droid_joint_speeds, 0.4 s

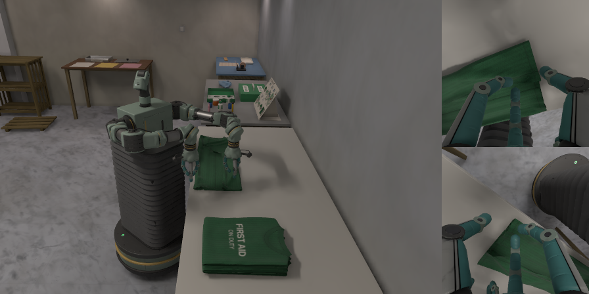R joints 104 23 -98 105 134 -103 -26, 461 -69 109, 0 0 -100, -74 67 0, 38, tips 0 -54 146, 12 7 147, -12 7 147. L joints 89 21 -77 73 130 -127 -123, 589 122 98, -1 0 -100, 77 -63 0, 39, tips 0 54 147, 12 -7 147, -12 -7 147. Torso joints 260. Base. Camera 1497 -1073 983, -57 69 -44, 76 65 2

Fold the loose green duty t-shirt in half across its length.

[-0.06, -0.26, -0.07, -0.18, -0.12, 0.11, 0.24, 0.74, 0.000, 0.000, 0.000, 0.000, 0.000, 0.000, 0.000, 0.000, 0.000, -0.09, -0.17, 0.14, -0.36, -0.18, -0.04, -0.52, 0.73, 0.000, 0.000, 0.000, 0.000, 0.000, 0.000, 0.000, 0.000, 0.000, 0.000, 0.000, 0.000, 0.000]
